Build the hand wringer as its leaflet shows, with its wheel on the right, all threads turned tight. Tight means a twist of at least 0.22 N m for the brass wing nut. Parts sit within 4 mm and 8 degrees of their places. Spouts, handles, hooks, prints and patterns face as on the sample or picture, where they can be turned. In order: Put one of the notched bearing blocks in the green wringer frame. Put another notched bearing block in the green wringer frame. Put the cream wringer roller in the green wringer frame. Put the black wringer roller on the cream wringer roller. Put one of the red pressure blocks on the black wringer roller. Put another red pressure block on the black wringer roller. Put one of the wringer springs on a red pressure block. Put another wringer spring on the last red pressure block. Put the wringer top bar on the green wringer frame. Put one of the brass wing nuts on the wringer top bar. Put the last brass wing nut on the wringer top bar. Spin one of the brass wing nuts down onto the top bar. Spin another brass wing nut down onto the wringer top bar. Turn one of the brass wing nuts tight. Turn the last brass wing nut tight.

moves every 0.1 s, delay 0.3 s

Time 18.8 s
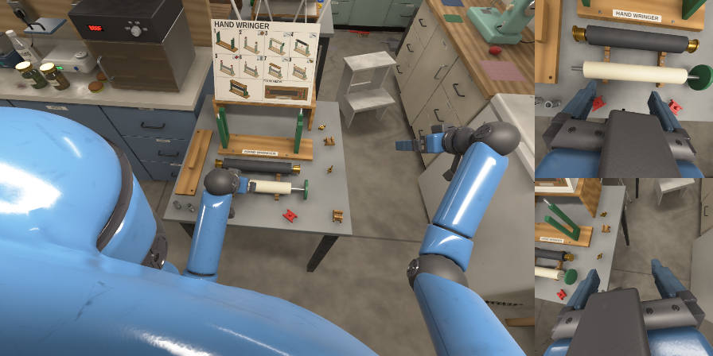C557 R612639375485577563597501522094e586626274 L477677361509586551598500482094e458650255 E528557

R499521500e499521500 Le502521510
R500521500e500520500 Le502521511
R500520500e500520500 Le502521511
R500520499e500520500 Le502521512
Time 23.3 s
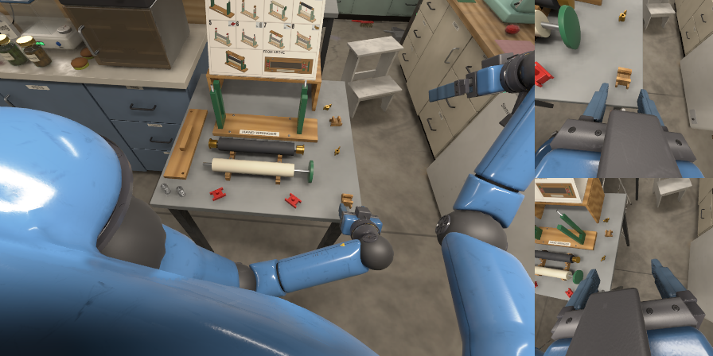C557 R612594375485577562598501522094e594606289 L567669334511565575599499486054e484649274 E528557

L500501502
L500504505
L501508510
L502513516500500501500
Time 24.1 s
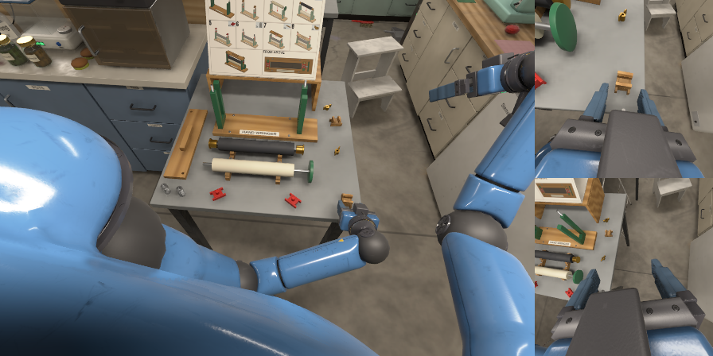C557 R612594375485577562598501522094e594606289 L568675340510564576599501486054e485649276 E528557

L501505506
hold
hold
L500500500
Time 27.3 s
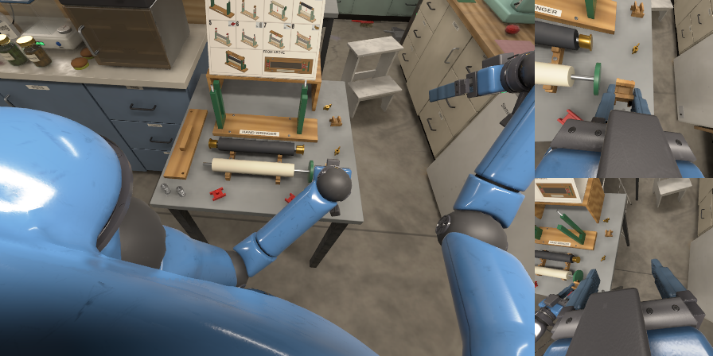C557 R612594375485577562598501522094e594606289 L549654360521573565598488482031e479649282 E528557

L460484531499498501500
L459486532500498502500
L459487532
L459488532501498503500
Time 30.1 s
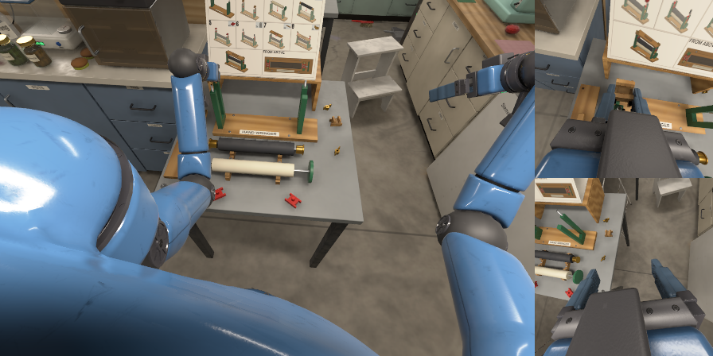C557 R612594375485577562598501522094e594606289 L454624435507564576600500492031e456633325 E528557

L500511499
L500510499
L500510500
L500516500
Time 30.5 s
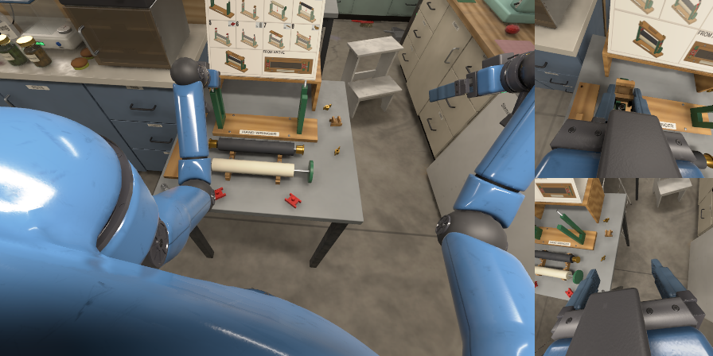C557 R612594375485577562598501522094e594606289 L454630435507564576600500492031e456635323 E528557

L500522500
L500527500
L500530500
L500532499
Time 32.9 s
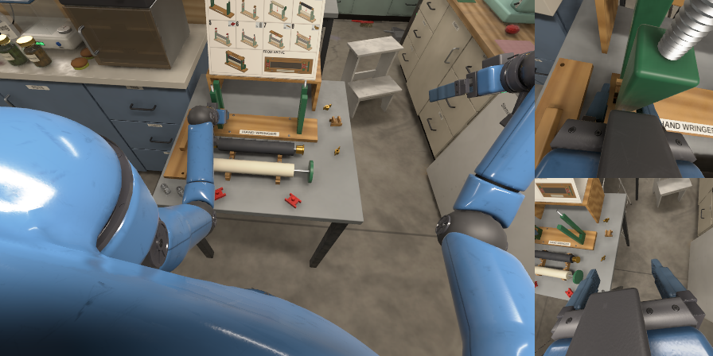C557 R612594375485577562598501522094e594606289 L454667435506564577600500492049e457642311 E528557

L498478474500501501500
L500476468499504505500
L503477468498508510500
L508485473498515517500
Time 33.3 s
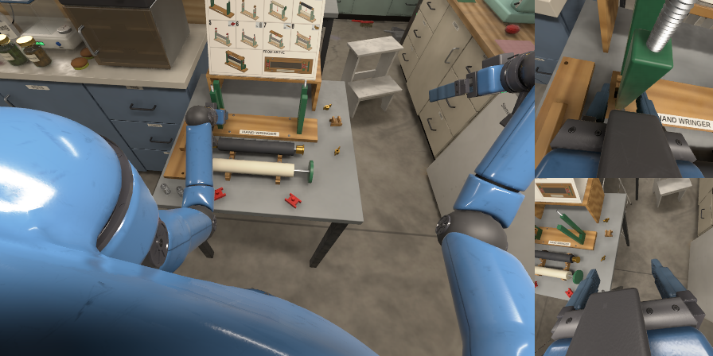C557 R612594375485577562598501522094e594606289 L453663430506564577600500492049e457644308 E528557

L512493479497520522500
L514497479496522524500
L513496476496523524500
L512496471496524523500
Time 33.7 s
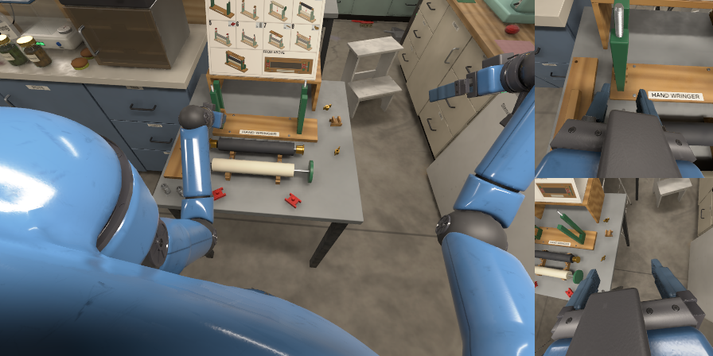C557 R612594375485577562598501522094e594606289 L456654416506567574595519475049e458647300 E528557

L512495468496524522500
L512494467496524521500
L512494467496524521500
L511493468496525521500
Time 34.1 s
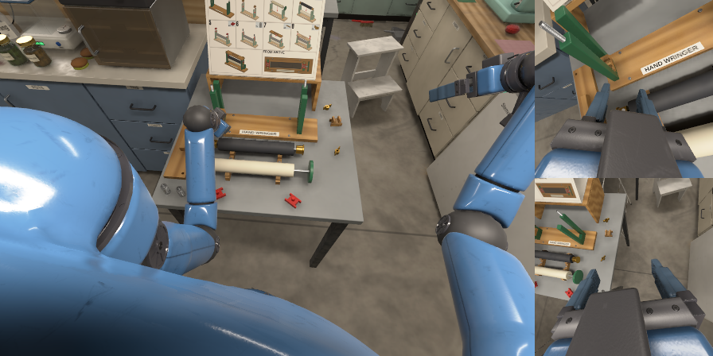C557 R612594375485577562598501522094e594606289 L461652404506574567568546443049e460649295 E528557

L511493469496525520500
L511493473496523517500
L509494478496520514500
L506495486498514509500
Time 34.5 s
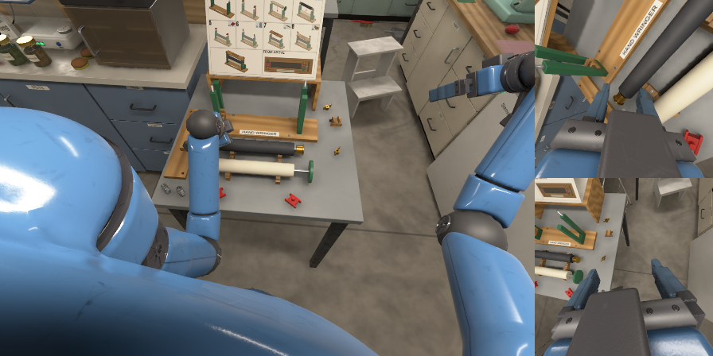C557 R612594375485577562598501522094e594606289 L467649390505580560525558422049e462650290 E528557

L504498492499508506500
L502499497499504503500
hold
hold
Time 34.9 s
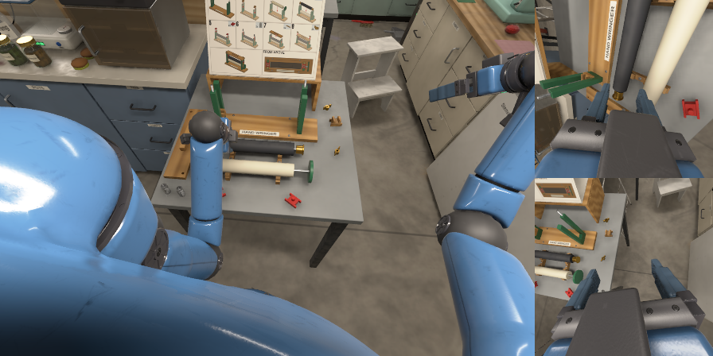C557 R612594375485577562598501522094e594606289 L470647382505583556494556417049e462650289 E528557

hold
B501500501
B504502503
B508504507
L500501501 B512506511
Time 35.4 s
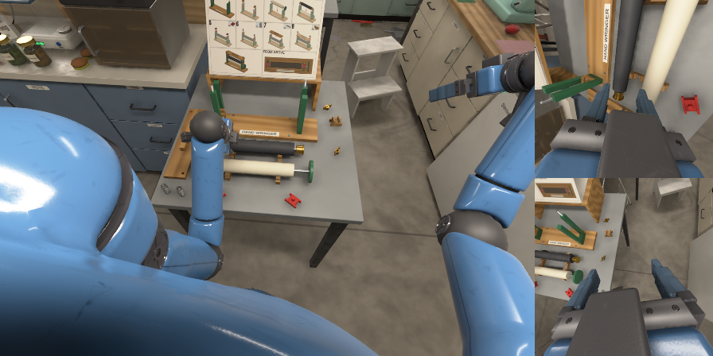C557 R612594375485577562598501522094e594606289 L471647381505583555490555417049e462650289 E528557

B516508514
B520510517
B523512520
B525513523
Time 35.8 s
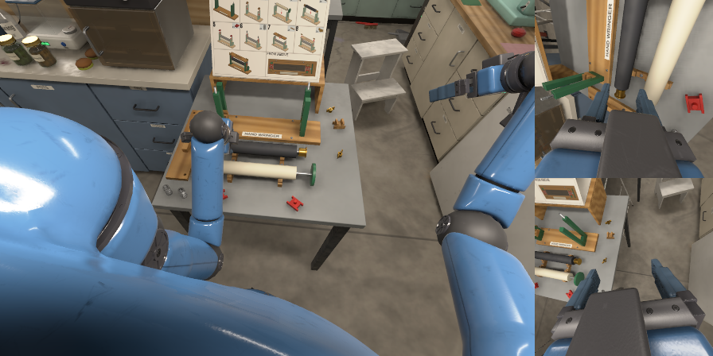C557 R612594375485577562598501522094e594606291 L471647381505583555490555417049e462650290 E528557

B527514525
B530516527
B532517529
B533517530
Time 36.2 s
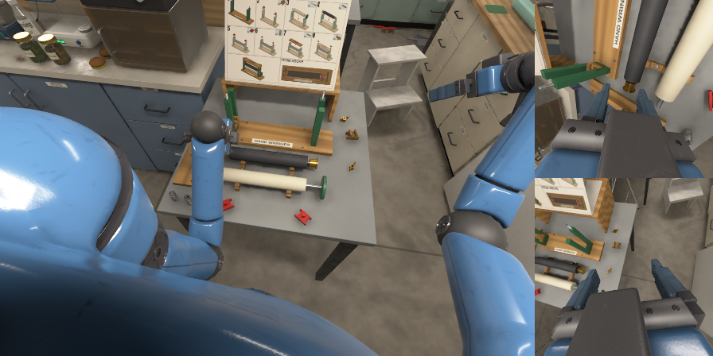C557 R612594375485577562598501522094e594606289 L471647381505583555490555417049e462650289 E528557

B533517531
B534518531
B534518531
B533517530
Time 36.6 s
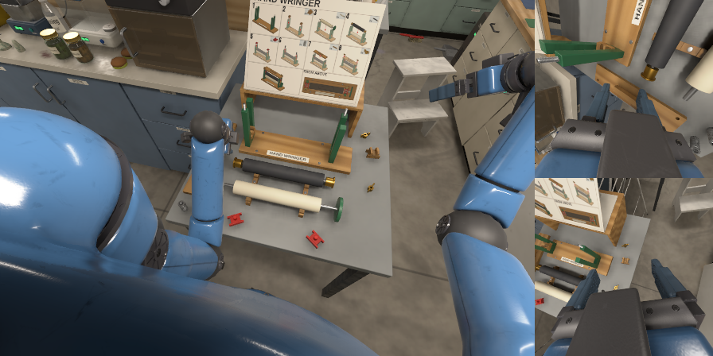C557 R612594375485577562598501522094e594606289 L471647381505583555490555417049e462650289 E528557

B532517529
L500499499 B530516527
B528515525
B525513523
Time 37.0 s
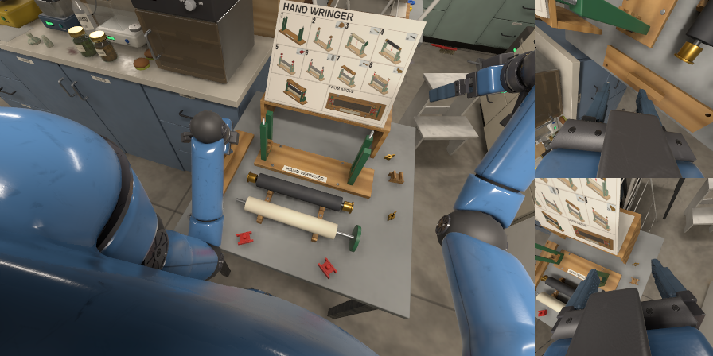C557 R612594375485577562598501522094e594606289 L471647381505584555490555417049e462650288 E528557

B523511521
B520510518
B516508515
B512506511
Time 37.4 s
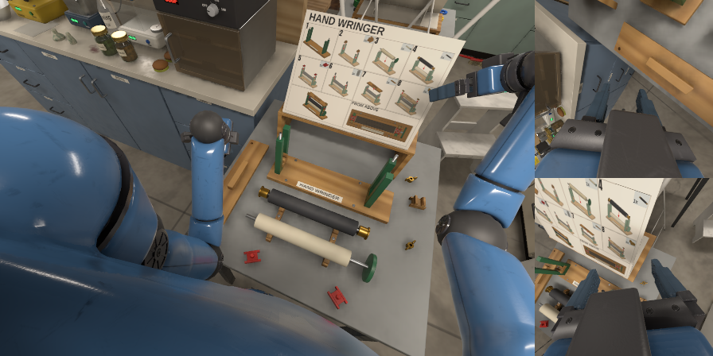C557 R612594375485577562598501522094e594606289 L471647381505584555490555417049e462650288 E528557

B508504507
B505502504
hold
hold
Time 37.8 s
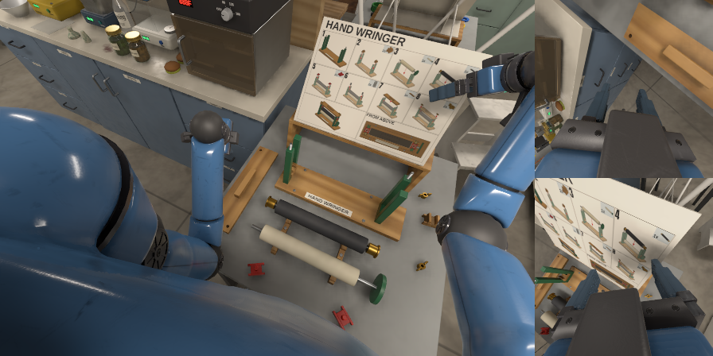C557 R612594375485577562598501522094e594606288 L471647381505584555490555417049e462650288 E528557

hold
hold
hold
E498500
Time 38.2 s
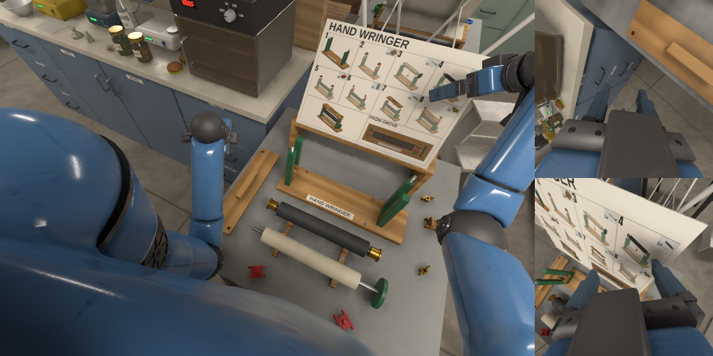C557 R612594375485577562598501522094e594606289 L471647381505583555490555417049e462650289 E528557

E481502
E452506
E420511
E399514
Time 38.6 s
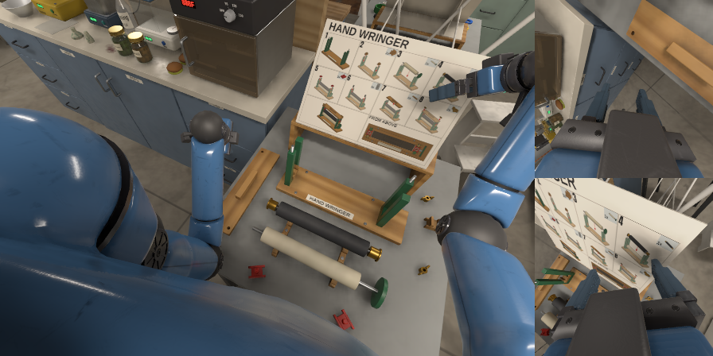C557 R612594375485577562597501522094e594606289 L471647381505583555490555417049e462650288 E528557

E395514
E410512
E441508
hold
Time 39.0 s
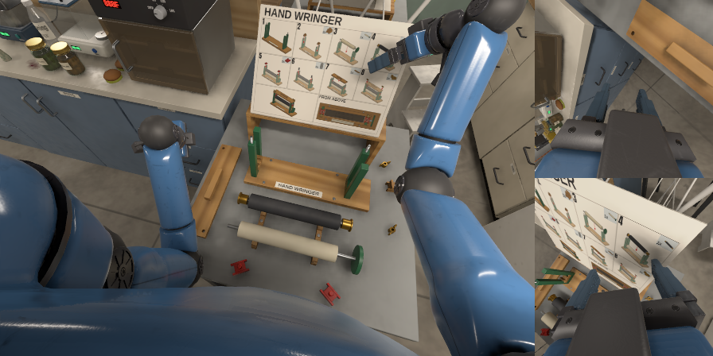C560 R558593404465577553584501554094e570605318 L423646362486583553519555419049e446649272 E508560

hold
hold
hold
hold
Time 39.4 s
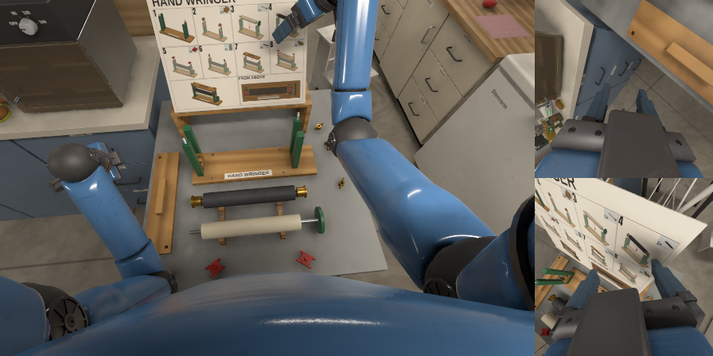C562 R513593413452577543568501574094e546604333 L393646338473583548539555426049e438649257 E494562

hold
R504504499498503501460
R508509497495506502500
R515518494491511504500
R522527492488516506500
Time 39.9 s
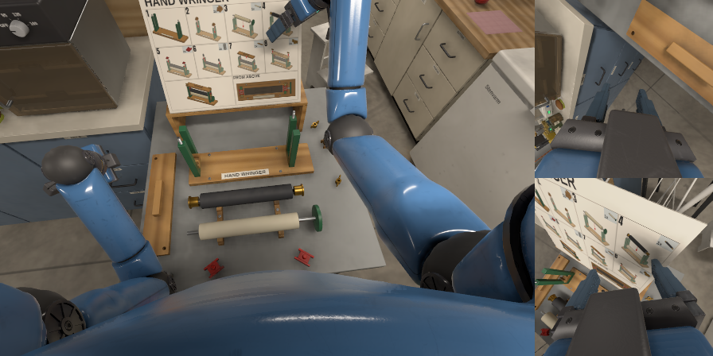C562 R512593413452577542568502574094e546604333 L392646338472583548539555426049e438649257 E493562

R528535490484520508500
R531539489482523509500
R531542489481524509500
R531543489480524510500
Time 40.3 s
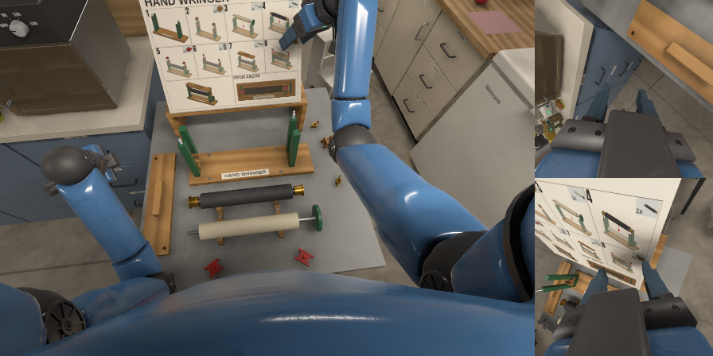C562 R519603411455580539580517557056e549609330 L392646338473583548539555426049e438649257 E493562

R530543488480524510500
R529543488480524510500
R529543488480523510500
R529542489479522510500
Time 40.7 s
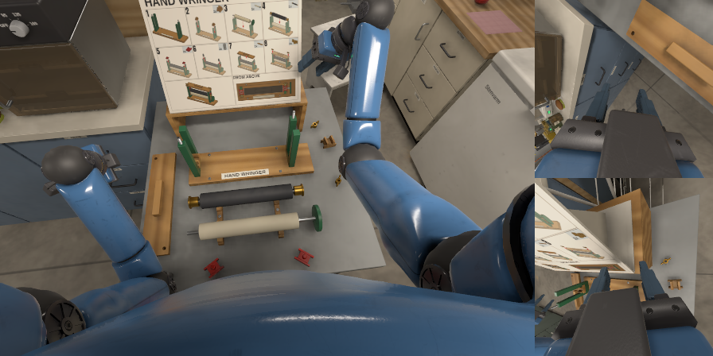C562 R535624405455584530589543510054e558620322 L392646338473583548539555426049e438649257 E493562

R529540489478522509500
R528538488478522509500
R527535488477522508500
R527531489477521508500
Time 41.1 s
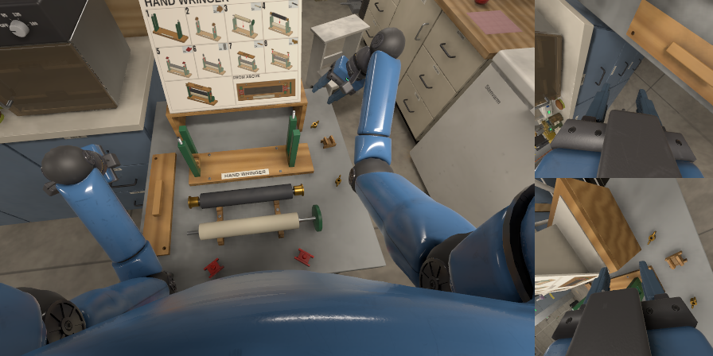C562 R546640401452585520580552470054e563624318 L392646338472583548539555426049e438649257 E493562

R526525489476519508500
R525521488475518508500
R523515488474517508500
R521510489473515508500
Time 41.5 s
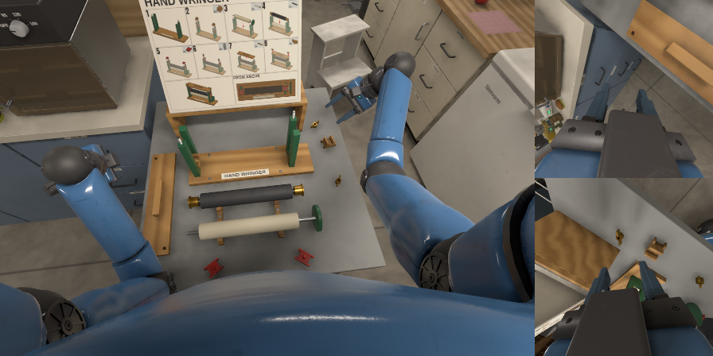C562 R560657395444583504554540425054e572623317 L392646338472583548539555426049e438649257 E493562

R514511489476512506500
R505514489480510505500
R497514492488506503500
R494510496496502500500
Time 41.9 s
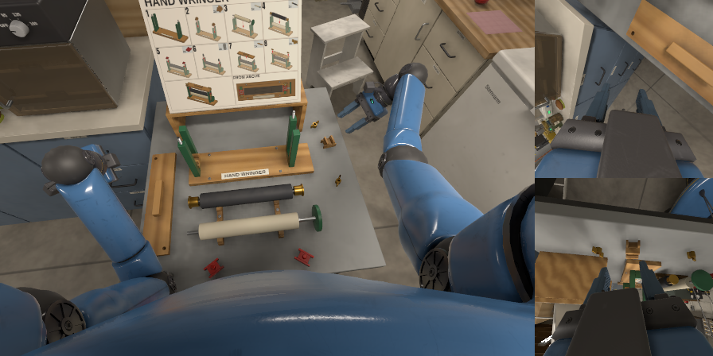C562 R568663391434574487531510405054e580613323 L392646338472583548539555426049e438649257 E493562

R495505498499500499500
hold
hold
hold
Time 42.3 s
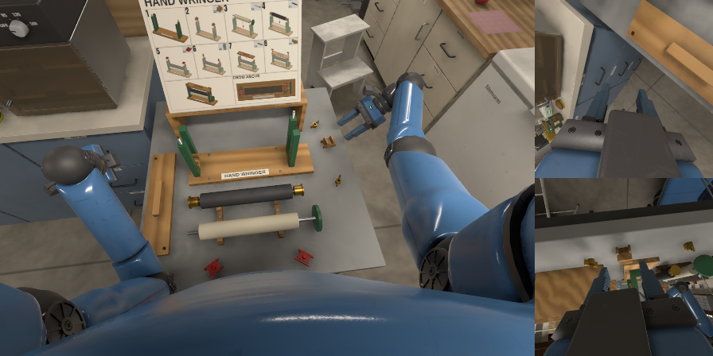C562 R567667388432571482525500403054e580611325 L392646337472583548539555426049e438649257 E493562

R497504499
R494507497
R489512496
R485516495500499501500
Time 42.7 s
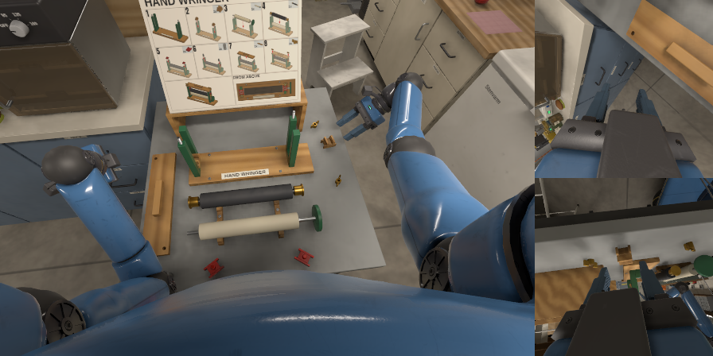C562 R567668388432571482525500403054e580611325 L392646338472583548539555426049e438649257 E493562

R484516495
R486514496
R489512497
R492508497
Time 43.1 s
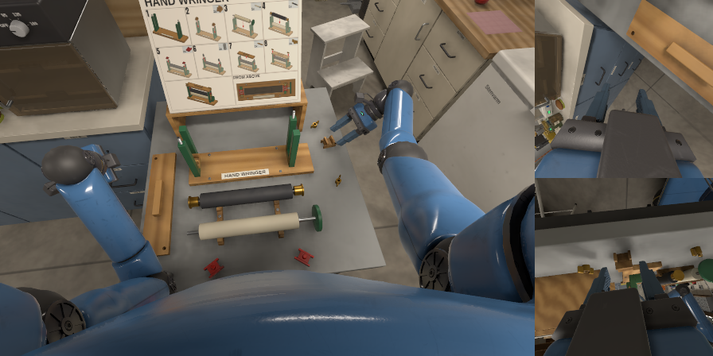C562 R561673386431570481526500404054e578614323 L392646338472583548539555426049e438649257 E493562

R496503499
hold
R500500500
hold
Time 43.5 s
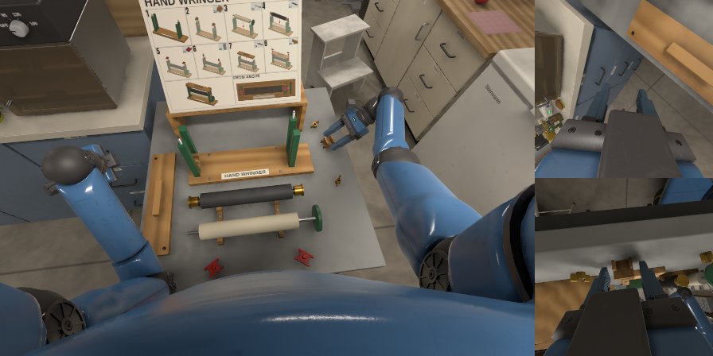C562 R557678385431570481526500404054e575617322 L392646338472583548539555426049e438649257 E493562

hold
hold
R500499499
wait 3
R501499500500500500473
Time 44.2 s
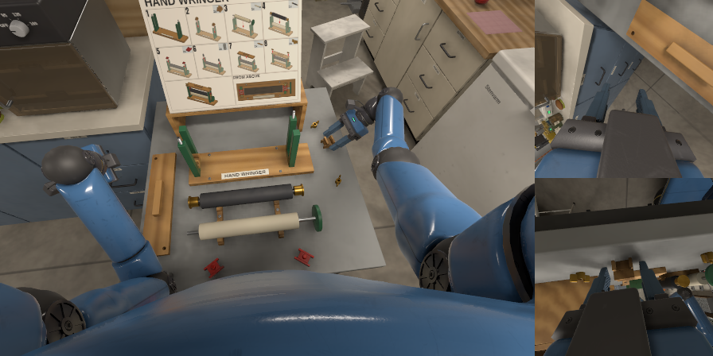C562 R557678385431570481526500403054e575618322 L392646338472583548539555426049e438649257 E493562

hold
R500500500
hold
hold
hold
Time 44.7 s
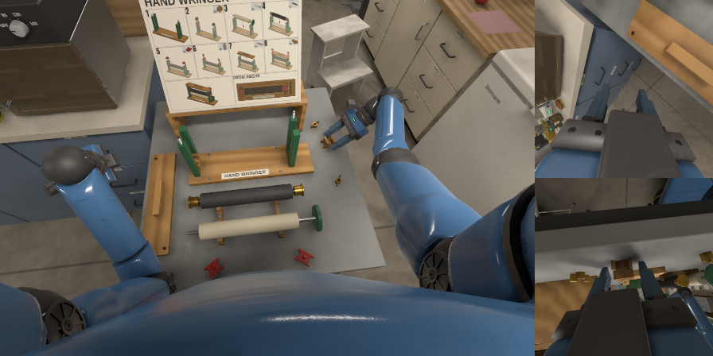C562 R557678385431570481526500403044e575618321 L392646338472583548539555426049e438649257 E493562

hold
R500499499500500500493
R500499499500500500504
R500500500
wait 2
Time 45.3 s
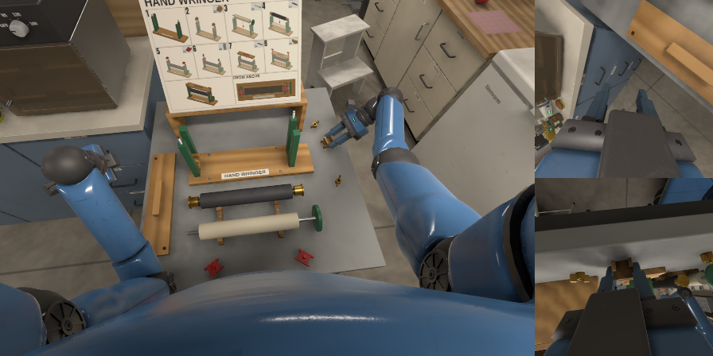C562 R557678385431570481526500403032e575618321 L392646338472583548539555426049e438649257 E493562

hold
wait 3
R500498500 L500500500
R500495500e500498498 Le502496497
R500493499e500494498 Le503493495
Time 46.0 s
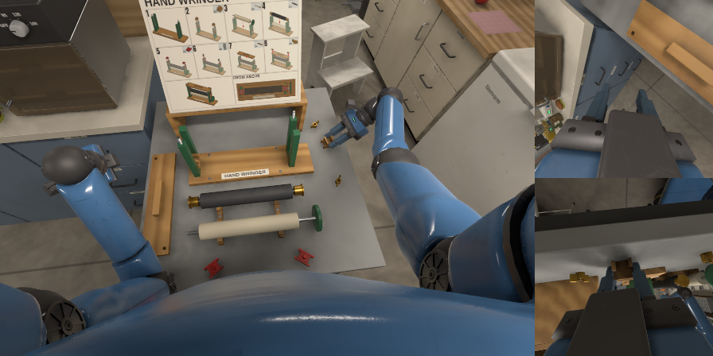C562 R557678385431570481526500403031e575618322 L392646338472583548539555426049e438649257 E493562

R500491499e500491499 Le504492493
R500490500e500490499 L500501499e504491493
R500487500e500488499 Le505489492
R500486500e500486499 Le505487491
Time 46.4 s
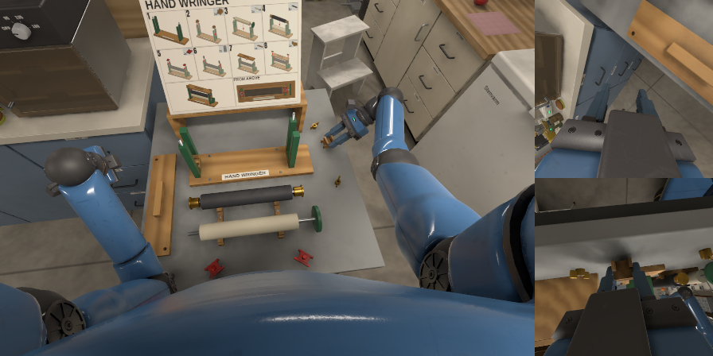C562 R557678385431570482526500403031e575619321 L392648338472583548539555426049e439650256 E493562

R500485500e500484499 Le505485491
R500483500e500483499 Le505484490
R500481500e500482499 Le506483490
R500480500e500482499 Le505482490
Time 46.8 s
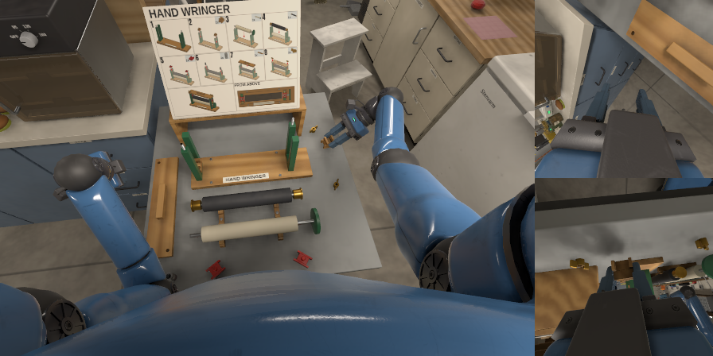C562 R557678385431570482526500403031e575619321 L392654338472584548539555426049e440651253 E493562

R500479500e500482499 Le505482491
R500479499500500500500e500483498 Le505482492
R500478499e500483498 Le505481492
R500478500e500481499 Le504481492
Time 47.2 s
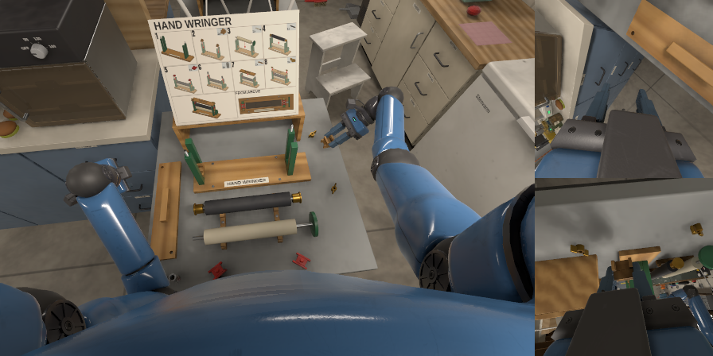C562 R557677385431570482526500403031e575619321 L392662338472584548539555426049e443651249 E493562

R500479500e500481500 Le504481493
R500480500e500481500 Le504481493
R500480500e500481500 Le503481494
R500480500e500481500 Le503481495
